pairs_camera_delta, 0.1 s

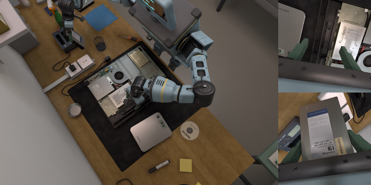R -454 -388 1204, -18 57 80, 20 82 -54, 108. L -43 60 1095, -21 47 86, -58 -76 28, 80. Base. Camera 1237, -3 -32 -95

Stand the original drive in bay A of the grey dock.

R: position x=-43 y=-31 z=+6 rotation rx=+0.0 ry=-12.1 rz=-2.8 grip=-10 | L: position x=+0 y=+0 z=+0 | base forward=+0 left=+0 turn_left=+0.0
